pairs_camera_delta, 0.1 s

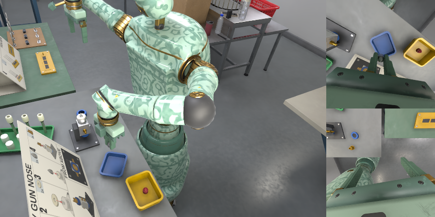R -379 -331 1088, -8 75 66, -65 -54 53, 110. L -192 128 881, -9 75 66, 71 51 -48, 18. Base. Camera 821, 9 -74 -66

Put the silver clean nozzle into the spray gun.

R: position x=+0 y=+0 z=+0 | L: position x=-16 y=-45 z=-14 rotation rx=+1.8 ry=-11.4 rz=-10.3 grip=-17
